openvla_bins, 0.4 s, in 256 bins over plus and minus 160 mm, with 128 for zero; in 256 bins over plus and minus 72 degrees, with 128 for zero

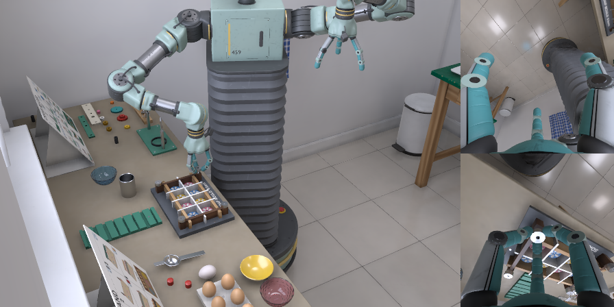R -124 55 1923, 1 83 56, 45 50 -74, 19, tips 0 -17 146, 16 10 146, -15 9 146. L 364 -312 1681, 1 82 57, -93 22 -30, 142, tips 0 82 147, 71 -41 147, -71 -41 147. Base. Camera 1200, -1 -83 -56

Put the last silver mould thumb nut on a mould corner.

128 131 130 128 128 128 8 128 128 128 128 128 128 128 128 128 128 128 128 128 128 128 255 128 128 128 128 128 128 128 128 128 128 128 128
